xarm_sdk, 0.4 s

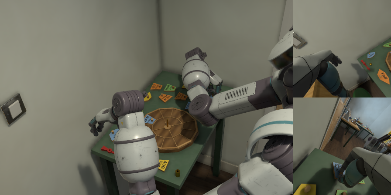R 536 -565 34, 0 1 -100, -98 20 0, 0, tips 22 43 153, 25 71 155, 9 54 87. L 673 188 315, 0 0 -100, -100 0 0, 119, tips 21 14 152, 30 -130 154, 6 -130 154. Base. Camera 45 870 1205, 43 -66 -62, -86 -50 -8
right.set_servo_cartesian([536.1, -565.1, 33.8, 179.9, 0.3, -101.3])
right.set_gripper_position(0)
right.move_thumb(21.5, 43.1, 152.6)
right.move_index(25.1, 71.1, 154.8)
right.move_middle(8.8, 53.8, 87.3)
left.set_servo_cartesian([673.4, 188.1, 314.8, 180.0, 0.0, -90.0])
left.set_gripper_position(850)
left.move_thumb(21.4, 13.5, 151.9)
left.move_index(29.9, -129.6, 153.6)
left.move_middle(5.8, -130.1, 154.5)
base.move(0.0, 0.0, 0.0)

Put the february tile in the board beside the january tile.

right.set_servo_cartesian([559.0, -528.5, 62.7, 179.6, -0.1, -86.3])
right.set_gripper_position(4)
right.move_thumb(23.2, 56.4, 148.5)
right.move_index(26.7, 56.8, 150.6)
right.move_middle(8.8, 53.7, 80.7)
left.set_servo_cartesian([673.6, 188.2, 314.8, 180.0, 0.0, -90.0])
